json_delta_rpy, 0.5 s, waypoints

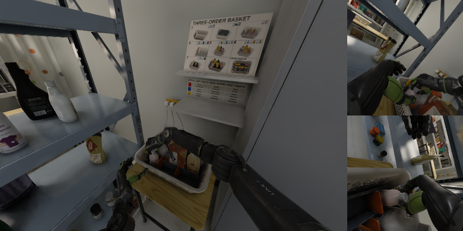R 645 54 874, 41 2 -91, -5 100 0, 19, tips 15 29 124, 24 64 126, 6 63 125, -10 43 56, -22 42 51. L 490 116 958, 84 -50 -23, -54 -82 -18, 77, tips 15 -1 124, 21 -93 125, 3 -93 125, -12 -93 122, -27 -95 107. Base. Head -7 30. Camera 114 -10 1436, 86 -11 -50, -12 -99 0

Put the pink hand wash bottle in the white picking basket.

{"right": {"position": {"x": 0.3, "y": 0.7, "z": -1.2}, "rotation": {"roll": 0.0, "pitch": -0.1, "yaw": 0.0}, "grip": 0.05, "thumb": {"thumb_x": 1.4, "thumb_y": 17.8, "thumb_z": -5.9}, "index": {"index_x": -1.7, "index_y": -10.6, "index_z": -3.2}, "middle": {"middle_x": 0.0, "middle_y": -8.5, "middle_z": -3.3}, "ring": {"ring_x": -0.1, "ring_y": 0.3, "ring_z": -0.3}, "little": {"little_x": 0.7, "little_y": -0.8, "little_z": -0.3}}, "left": {"position": {"x": -0.1, "y": -0.1, "z": 0.1}, "grip": 0.81, "thumb": {"thumb_x": -0.2, "thumb_y": 0.6, "thumb_z": -0.4}, "index": {"index_x": -0.1, "index_y": -0.7, "index_z": 0.8}, "middle": {"middle_x": 0.0, "middle_y": -0.2, "middle_z": 0.0}, "ring": {"ring_x": 0.0, "ring_y": -0.2, "ring_z": 0.0}, "little": {"little_x": 0.0, "little_y": 0.0, "little_z": 0.2}}, "base": {"forward": -0.1, "left": -0.1, "turn_left": 0.0}}
